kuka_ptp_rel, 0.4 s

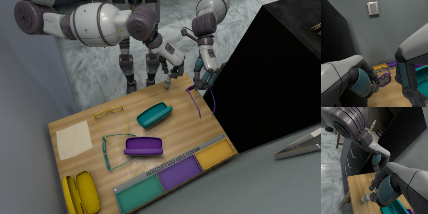R joints 40 25 -63 117 35 -69 9, 453 128 127, 1 0 -100, 46 89 1, 6, tips 21 42 153, 34 66 154, 9 71 154. L joints -9 35 -13 125 -10 -47 72, 521 248 106, 44 -25 -86, -86 -39 -32, 0, tips 21 -47 152, 33 -64 155, 9 -65 154. Torso joints 561. Base. Camera 908 -6 743, -42 10 -90, 11 99 6

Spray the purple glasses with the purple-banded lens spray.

R: PTP_REL {A1 -0.58, A2 0.03, A3 -0.27, A4 -0.87, A5 -0.47, A6 1.08, A7 -0.46}
R: GRIP(0.0)
